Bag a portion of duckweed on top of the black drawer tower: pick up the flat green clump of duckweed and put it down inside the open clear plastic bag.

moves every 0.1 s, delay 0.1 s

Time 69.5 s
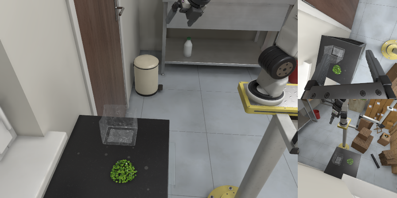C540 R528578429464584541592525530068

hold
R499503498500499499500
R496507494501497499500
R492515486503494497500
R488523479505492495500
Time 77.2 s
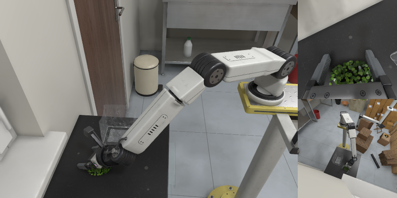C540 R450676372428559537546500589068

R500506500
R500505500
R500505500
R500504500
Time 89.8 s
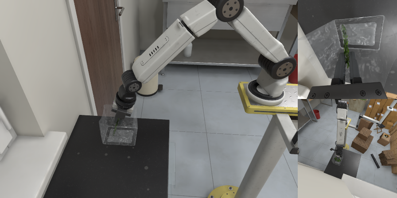C540 R476661399470595503595531491008

R500510500
R500506500
hold
hold
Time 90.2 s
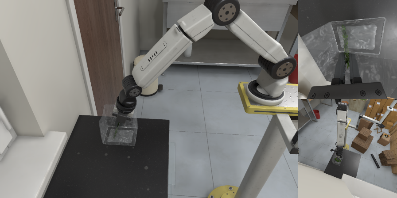C540 R476665399469595503595531491008

R500500500500500500513
hold
hold
hold
R500500500500500500516
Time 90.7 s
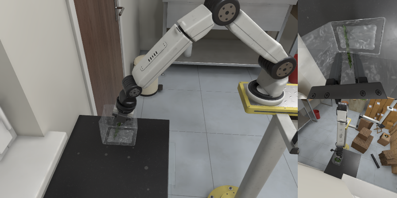C540 R476665399469595503595531491021

hold
hold
R500496500
R500490500
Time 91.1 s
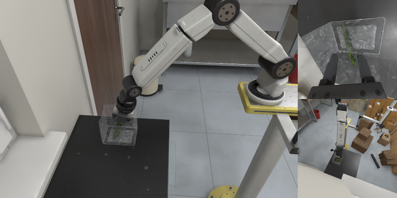C540 R476665399469595503595531491037

R500482500
R500475500500500500513
R501467500500500501500
R502461499500500502520
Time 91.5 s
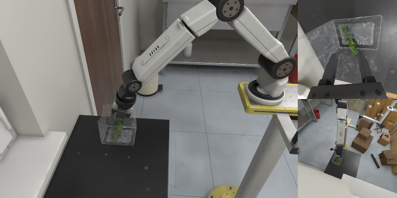C540 R476658400469595503595531491048

R504457499500500505500
R505456499500500507500
R507459500501500509500
R507464500501500509500
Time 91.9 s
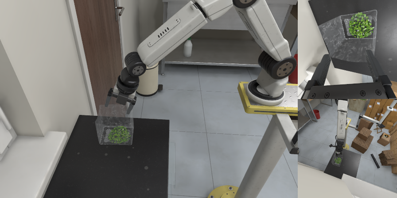C540 R477641399463593503592537491068

R506473500501500507500
R504483500501500505500
R502492499
hold
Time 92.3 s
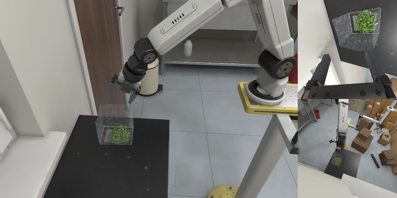C540 R480629399454589505588547491068

hold
hold
hold
hold
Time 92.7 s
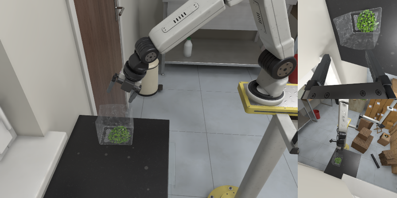C540 R480628399453588505588547491068

hold
hold
hold
hold
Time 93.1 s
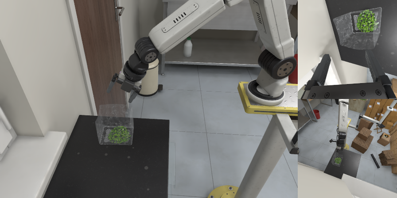C540 R480629399453588505588547491068

done
